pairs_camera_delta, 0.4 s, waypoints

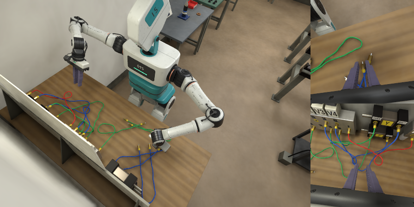R -488 -129 1077, -28 76 58, -82 -50 26, 26. L 40 270 1100, 11 39 91, 71 61 -35, 22. Base. Camera 1095, 9 -57 -82

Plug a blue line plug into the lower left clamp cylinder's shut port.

R: position x=+0 y=+0 z=+0 | L: position x=+18 y=-2 z=+32 rotation rx=-0.3 ry=-0.6 rz=+0.4 | base forward=+0 left=+0 turn_left=+0.0
